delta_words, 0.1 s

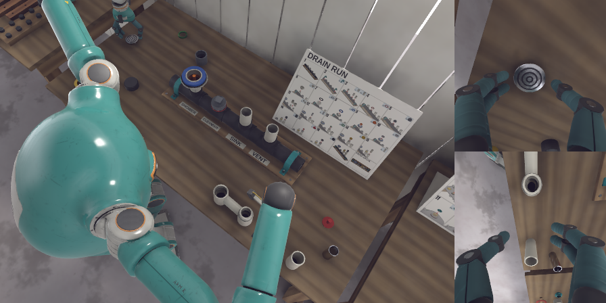R 122 935 239, 1 100 0, 65 -1 76, 67, tips 0 -43 145, 12 42 146, -12 41 146. L -425 1065 1122, 1 100 0, 98 -1 -19, 69, tips 0 43 146, 12 -42 147, -12 -43 147. Base. Camera 1101, 0 89 45, 100 -1 0

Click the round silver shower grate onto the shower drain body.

R right 0 open 1t500500500i500501500m500500500 L right 1 down 19 open 3t500502500i500498500m500499500 B500500500
